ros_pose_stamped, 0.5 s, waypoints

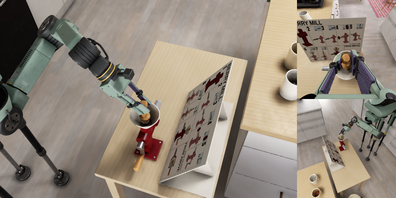R 736 73 299, 68 -12 -72, -17 -99 0, 23. Base. Camera 929 -491 1178, -17 55 -82, 97 22 -5
pose: {position: {x: 0.7356, y: 0.0727, z: 0.2988}, orientation: {x: 0.925, y: -0.081, z: 0.370, w: 0.030}}
gripper: {position: 0.0230}
base: {forward: 0.0000, left: 0.0000, turn_left: 0.000}

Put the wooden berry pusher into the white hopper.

pose: {position: {x: 0.7356, y: 0.0725, z: 0.2643}, orientation: {x: 0.926, y: -0.081, z: 0.367, w: 0.031}}
gripper: {position: 0.0004}
base: {forward: -0.0001, left: -0.0002, turn_left: 0.000}
